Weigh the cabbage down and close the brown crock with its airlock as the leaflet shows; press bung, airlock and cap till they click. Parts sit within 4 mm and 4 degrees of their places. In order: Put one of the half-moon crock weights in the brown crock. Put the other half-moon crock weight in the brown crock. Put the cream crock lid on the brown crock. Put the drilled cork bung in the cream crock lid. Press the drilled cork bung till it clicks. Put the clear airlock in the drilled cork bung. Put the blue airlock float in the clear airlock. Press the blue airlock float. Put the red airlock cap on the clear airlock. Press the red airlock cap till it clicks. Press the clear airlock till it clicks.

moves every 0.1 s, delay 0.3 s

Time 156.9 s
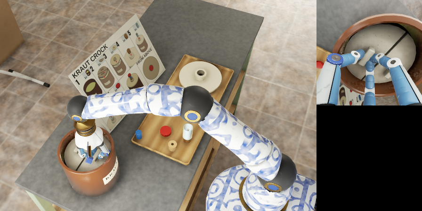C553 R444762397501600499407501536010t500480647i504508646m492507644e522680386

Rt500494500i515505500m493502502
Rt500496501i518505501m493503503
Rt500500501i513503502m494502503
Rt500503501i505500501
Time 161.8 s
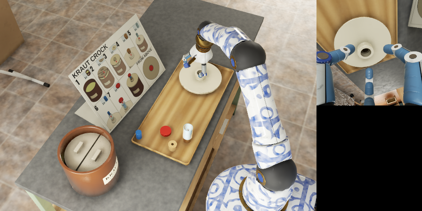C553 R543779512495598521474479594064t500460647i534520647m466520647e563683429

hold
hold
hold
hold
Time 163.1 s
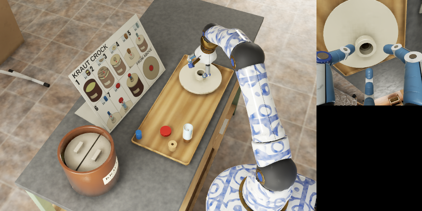C553 R546784516495597522476478594064t500460647i534520647m466520647e563685432

R501516499t500505500i495497500m504497500
R500513499t500505500m504497500
Rt500505500i495497500m505497500
Rt500505500i495497500m505498500
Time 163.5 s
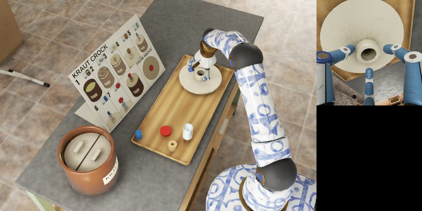C553 R546791515495598522476478594059t500462647i532519647m468519647e563688434

R500500500t500505500i495497500m505498500
Rt500505500i499499499m505498500
R500500500500501500500t500500499m504497500
Rt500508497i488493495m509494496
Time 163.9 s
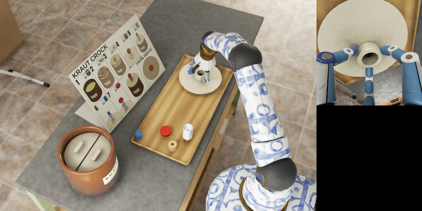C553 R546793515495597522476478594048t500467647i528517647m473516647e563689434

R500500501t500523491i470483485m526484486
Rt500535482i458476471m539477471
Rt500538479i456475466m542476466
Ri457475467
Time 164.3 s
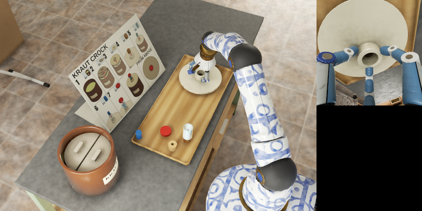C553 R546793515495598522476478595045t500469646i527515646m475514646e563689434

R501498500t500536480
R501492500
R500485500
R497473498501498501500
R493461493501497500500
R486456483500495500500
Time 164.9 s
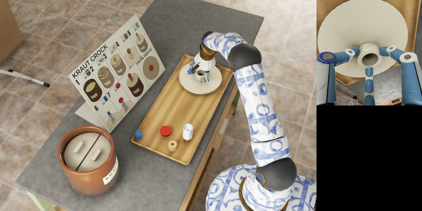C553 R546792515495598521477478595043t500470645i526514646m475514646e563688433

R477459473500493500500
R470462467500492500500i457477468
R466466463500491499500
R463469460499490499500
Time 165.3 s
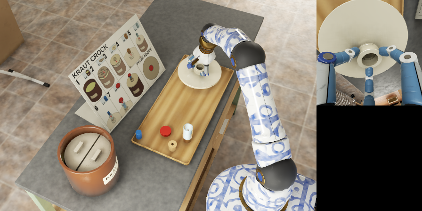C553 R541778511493597521472478593042t500470645i526514646m475514646e562678425

R463472459499489500500
R463474459499488500500
R463476459500488500500
R461478458500488500500
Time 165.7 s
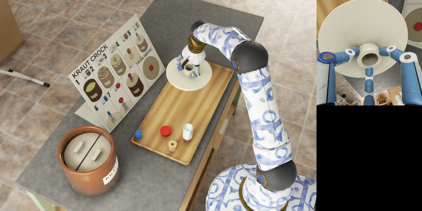C553 R526765495491598520459478588043t500471645i526514646m475514646e560668413

R461479457499487500500
R462480457499486500500
R462481457500486500500
R462482457500487500500
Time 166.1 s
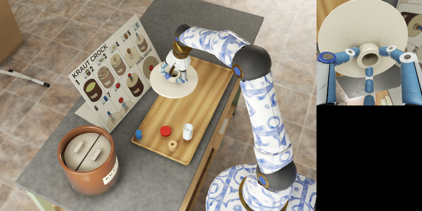C553 R510756478488597519444478580043t500470645i526514646m475514646e558663402

R461483457499487500500
R462484457499487499500e495500491
R462485457499486500500e493501493
R462486457499487500500e490501492
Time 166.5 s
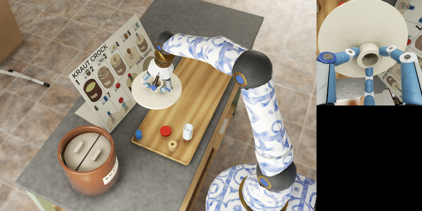C553 R493750460485598516429478567042t500471645i526515646m475514646e556660395

R461487456500487500500
R461489456500488500500
R461489456499488501500t500535481i456478468m543476466
R462491457499489501500
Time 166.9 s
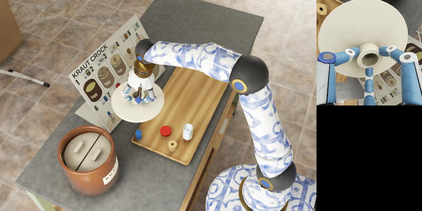C553 R478745445483598512418480554042t500471645i526514646m475514646e553660393

R462493456500489500500
R462495455500490500500
R462497456499491501500
R465500460499493501500
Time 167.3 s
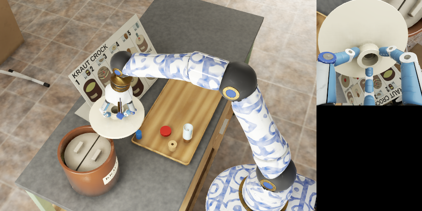C553 R459742424482598508409480537042t500471645i525515646m475514646e543664389

R471503466500494501500
R480504475500496501500
R489502484
R496499494
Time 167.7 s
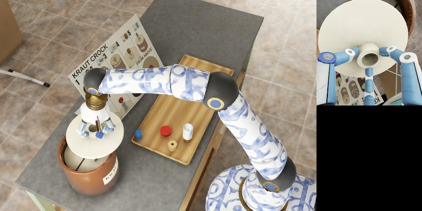C553 R443742406481598506405481526043t500471645i525515646m475514646e532670386

R499497498500499500500
R501497500
hold
R502497501500500501500
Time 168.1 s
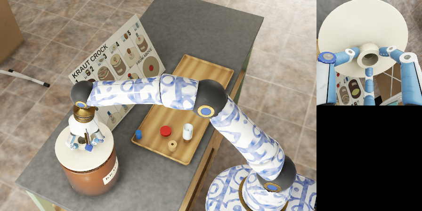C553 R438744401481598505405480524043t500471645i525515646m475514646e529672385

R501496500
R501498500
R502501500499500501500
R503504501
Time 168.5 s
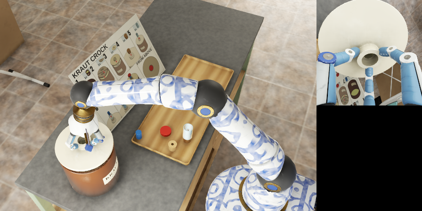C553 R438745401481598505405480523043t500471645i525515646m475514646e530672385

R502504501499500501500
R501504500
R501504499
R501502500m544477465
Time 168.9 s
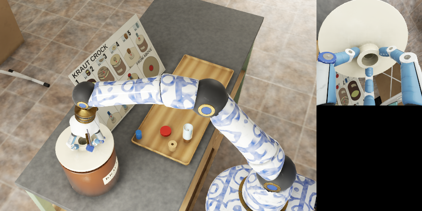C553 R438747401480598504405479523043t500471645i525515646m475514646e530672385

hold
hold
hold
hold
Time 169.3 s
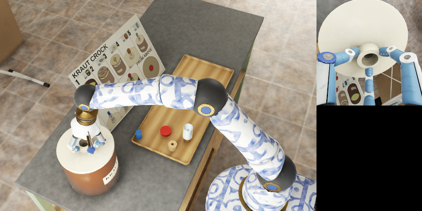C553 R438749401480598504405479523043t500471645i525515646m475514646e530672386

hold
R502496499
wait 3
R501500500t500527487i465482479m536481476
Rt500510497i486493496m514493495
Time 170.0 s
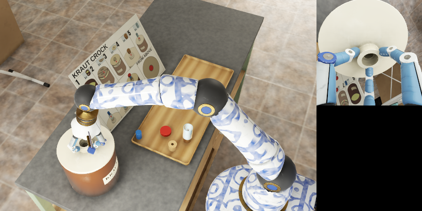C553 R438749401480598504405479523042t500471645i525515646m475515646e530672386

Rt500499500i500500501m500500501
Rt500499500i501500500m499500500
Rt500498500i501501499m499500500
Rt500498500i501501499m499500499
Rt500494500i504503499m495503499
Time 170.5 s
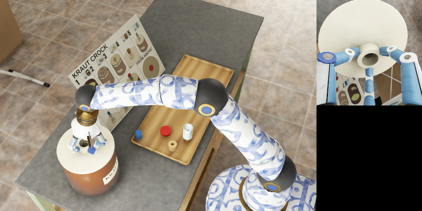C553 R438749401479598504405479523046t500469646i527516647m473516647e530672386

Rt500494500i505503499m494503499
Rt500496500i504502500m495503500
hold
Rt500500501
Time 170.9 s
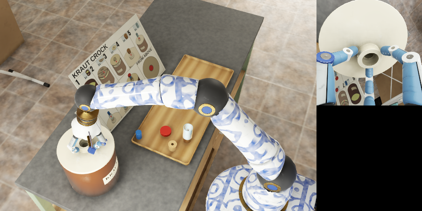C553 R438749401479598504405479523056t500464646i531518646m469518646e530672386

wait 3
R501493500
R501486500
R504478502
R509473503500501501500
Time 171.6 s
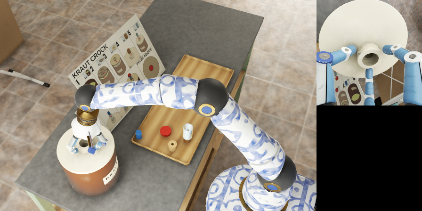C553 R438749401479598503405479523060t500462647i533519646m467519646e530672385

R518476506501502501500
R527483509501503502500t500501500i499499500m502499500
R539495513502504503500t500505499i494497499m506497499
R549506517502505504500t500502500i499499500m501499500
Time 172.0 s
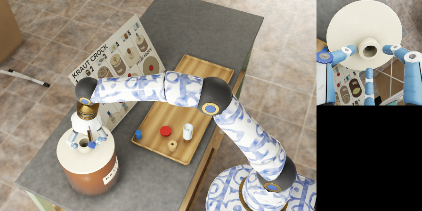C553 R441740402478598504405478524060t500462647i533519646m467519646e536667385

R553516518503506505500t500506499i494496499m506496499
R553523518503506504500t500513496i486491495m514491495
R550528517502507502500t500503500i497498500m503498500
R548531517501507501500t500507498i491495497m509495497
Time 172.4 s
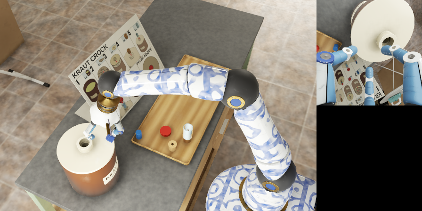C553 R459739407473596508409472529053t500465646i530517646m470518646e554657381

R547534516500507499500t500494502i506504503m494504503
R546535516500507496500
R543537516499507495500
R542539515499507495500
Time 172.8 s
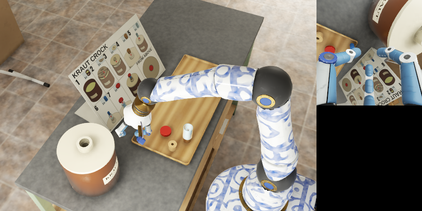C553 R480752414470594514413467537035t500473645i522512644m478512644e565653377

R540542515499506495500
R538542514499506496500
R531539512499505497500
R525534509500503498500
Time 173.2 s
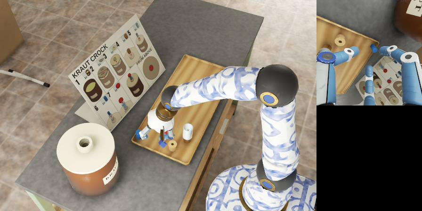C553 R499768421477596515416472546047t500468646i527516646m473516646e564654381

R516525506501502499500
R509515503
R504507501
hold
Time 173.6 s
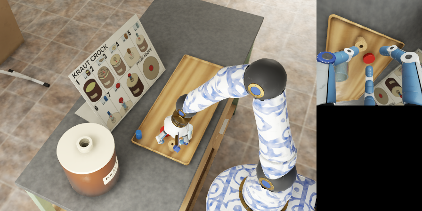C553 R511784425481597515418476551048t500468646i527516647m473516646e560656388

hold
hold
hold
hold
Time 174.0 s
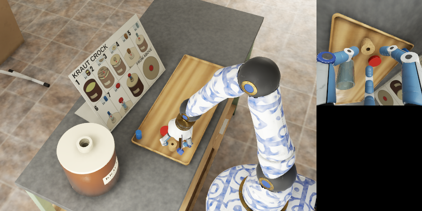C553 R513787425481597516418476552048t500468646i527516647m473516646e559657388

R499500501
hold
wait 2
R499505500
R499510500
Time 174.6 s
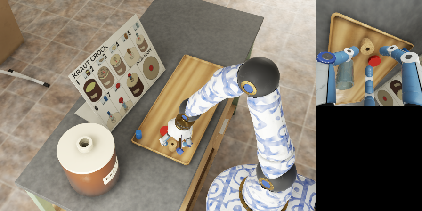C553 R512787426481597516418476552048t500468646i527516647m473516646e558657389

R499514500
R500516500t500502500i498499500m502499500
R500515500t500504500i496498500m504498500
R499512500
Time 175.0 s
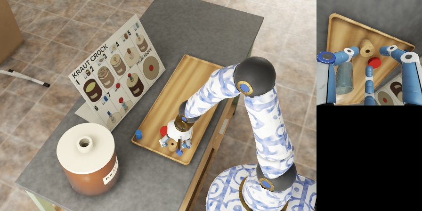C553 R512790426481597516418476552048t500468646i527516647m473516646e555659391

R500507500t500504500i496498500m504498500
Rt500504500i496498500m504497500
Rt500504500i496497500m504497500
Rt500504500i496497500m504497500
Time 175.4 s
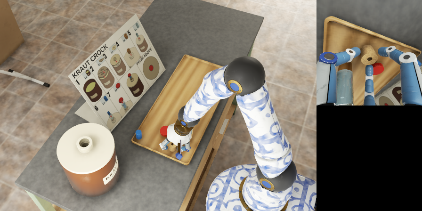C553 R512796426481597516418476552039t500472646i524514647m476514646e551661394

Rt500504500i496497500m504498500
Rt500499500i499500500m501500500
Rt500513495i483490491m517490491
Rt500526486i467481477m532481477
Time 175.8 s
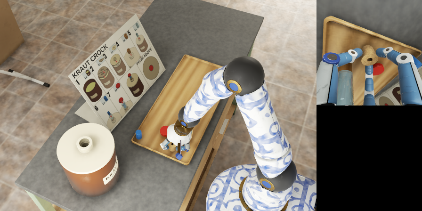C553 R512796426481597516418476552031t500476647i520512647m480512647e551661394

Rt500535477i459477463m541477463
Ri460478465m539478465
R500499500t500533478m539478466
R500494500t500532479
R499487500m538477466
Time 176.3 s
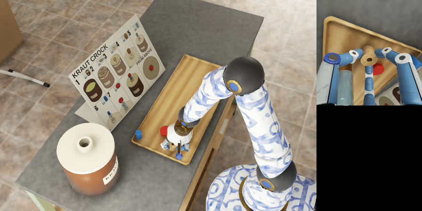C553 R512796426481597516418476552026t500479645i518510645m483510645e551661394

R497477499500499500500
R493468497499498500500
R485460495499496499500
R477457492500495499500
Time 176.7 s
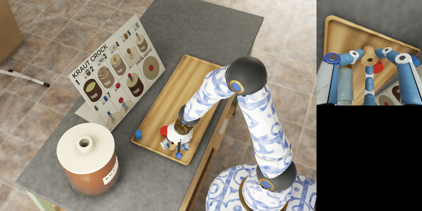C553 R512792426481597516418476552026t500479645i518510646m483511645e555659391

R469457490500494499500
R465459488499492499500
R463460488499492498500
R462463487499492498500
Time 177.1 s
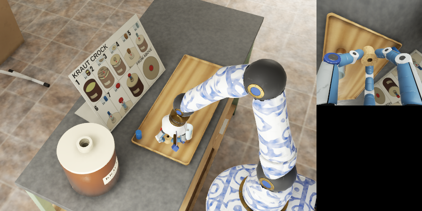C553 R504775423481597515415476547025t500479645i518510645m483511645e563654382

R460465486499491499500
R458466486499490499500
R456468485499490499500
R455471485499491499500
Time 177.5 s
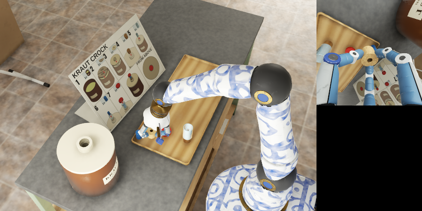C553 R488758418482598511409479537025t500479645i518510645m483511645e561654380

R454474484499492499500
R453476484499492499500
R451481483499492499500
R450487483499493500500e462524510
